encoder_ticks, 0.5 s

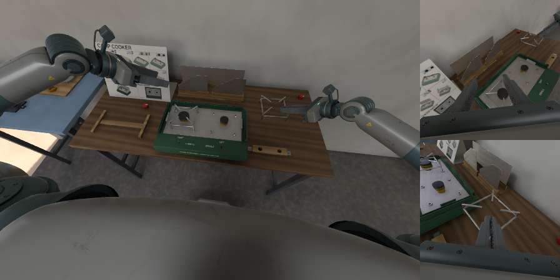R joints 41 64 -52 109 -101 40 -14, 640 -283 162, 51 56 -65, 74 -67 1, 5. L joints 53 74 -49 131 -106 52 17, 575 270 324, 59 -50 -64, -64 -77 0, 69. Torso joints 783. Base. Head 8 60. Camera 121 9 691, 49 7 -87, 14 -99 0
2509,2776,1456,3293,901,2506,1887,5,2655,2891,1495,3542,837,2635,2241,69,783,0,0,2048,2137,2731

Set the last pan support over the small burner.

2508,2681,1451,3471,613,2617,2213,0,2655,2891,1495,3542,837,2635,2241,69,783,0,0,2048,2137,2731
